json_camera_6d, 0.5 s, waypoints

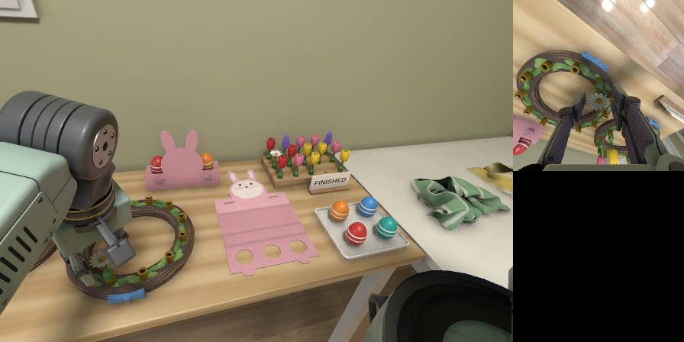R -241 135 406, -27 68 68, -64 41 -65, 41. Camera 455, 8 -81 -58
{"arm": {"position": [-0.241, 0.135, 0.406], "rotation": [0.720, 0.614, -0.324, -0.639, 0.405, -0.654], "gripper": 0.041}}

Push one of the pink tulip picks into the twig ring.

{"arm": {"position": [-0.233, 0.106, 0.390], "rotation": [0.718, 0.619, -0.318, -0.640, 0.407, -0.652], "gripper": 0.036}}
